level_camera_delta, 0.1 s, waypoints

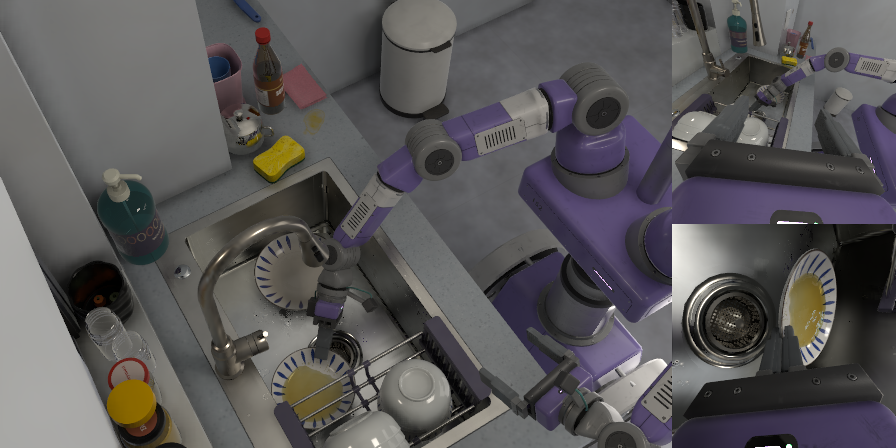R -56 1578 653, -17 67 -72, -16 -74 -65, 5. L 257 1156 468, -59 33 74, 78 -4 63, 94. Camera 1634, -1 85 53, 100 2 0

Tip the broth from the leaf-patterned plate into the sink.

R500486503496500501495 L500500500
